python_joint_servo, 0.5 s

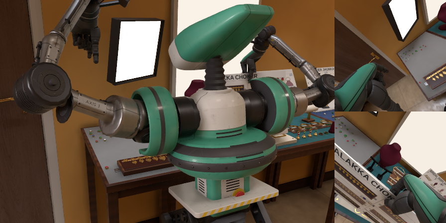R joints 123 88 -75 110 -85 101 -158, 397 -400 325, -18 0 -98, 98 2 -18, 0, tips 16 37 124, 21 49 125, 5 49 123, -12 47 121, -27 48 108. L joints 46 117 21 114 123 -96 31, 295 315 466, 0 0 -100, -100 0 0, 72, tips 15 12 123, 15 -105 124, 6 -43 75, -10 -40 66, -22 -39 59. Torso joints 219. Base. Camera -680 483 600, 87 -39 -31, -40 -92 2
right.servo_j([2.143, 1.541, -1.311, 1.924, -1.484, 1.770, -2.762])
right.gripper.move(0.000)
right.move_thumb(0.016, 0.037, 0.124)
right.move_index(0.021, 0.049, 0.125)
right.move_middle(0.005, 0.049, 0.123)
right.move_ring(-0.012, 0.047, 0.121)
right.move_little(-0.027, 0.048, 0.108)
left.servo_j([0.806, 2.041, 0.365, 1.994, 2.155, -1.683, 0.542])
left.gripper.move(0.072)
left.move_thumb(0.015, 0.012, 0.123)
left.move_index(0.015, -0.105, 0.124)
left.move_middle(0.006, -0.043, 0.075)
left.move_ring(-0.010, -0.040, 0.066)
left.move_little(-0.022, -0.039, 0.059)
torso.move(0.219)
base.move(0.000, 0.000, 0.000)

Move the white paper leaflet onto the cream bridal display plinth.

right.servo_j([2.102, 1.604, -1.314, 1.878, -1.517, 1.733, -2.870])
right.move_thumb(0.018, 0.068, 0.109)
right.move_index(0.019, 0.031, 0.116)
right.move_middle(0.004, 0.046, 0.121)
right.move_ring(-0.012, 0.043, 0.120)
left.servo_j([0.808, 2.040, 0.364, 1.994, 2.154, -1.684, 0.542])
left.move_index(0.015, -0.106, 0.124)
left.move_middle(0.006, -0.043, 0.074)
left.move_ring(-0.010, -0.041, 0.066)
left.move_little(-0.021, -0.039, 0.059)
